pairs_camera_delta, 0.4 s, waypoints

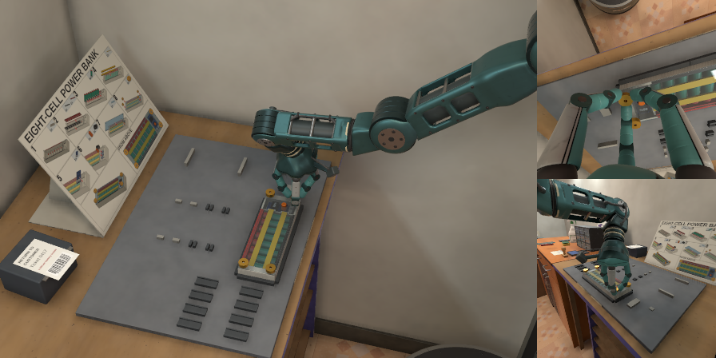R 62 38 1725, -1 73 69, -88 32 -34, 16, tips 0 -17 152, 13 7 152, -15 9 152. Base. Camera 1267, 0 -73 -68

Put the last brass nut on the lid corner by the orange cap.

position x=+0 y=-1 z=+1 rotation rx=-0.7 ry=+39.8 rz=+37.8 grip=-14 thumb thumb_x=+0 thumb_y=+11 thumb_z=-5 index index_x=-10 index_y=-12 index_z=-6 middle middle_x=+8 middle_y=-8 middle_z=-5 | base forward=+0 left=+0 turn_left=+0.0
